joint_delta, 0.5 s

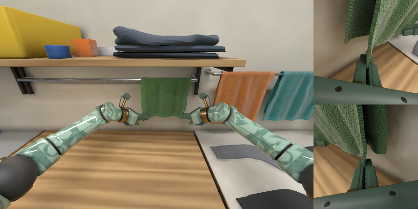R joints 91 28 -62 60 -94 44 -44, 816 -130 145, 64 65 -41, 71 -70 -1, 3. L joints 94 20 -65 54 -92 44 -47, 814 58 140, 58 -70 -42, -77 -64 0, 3. Torso joints 148. Base. Head 0 24. Camera 252 0 462, 91 0 -41, 0 -100 0

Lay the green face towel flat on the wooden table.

R495567482626474519584497 L499577464656437489665497 B500500500
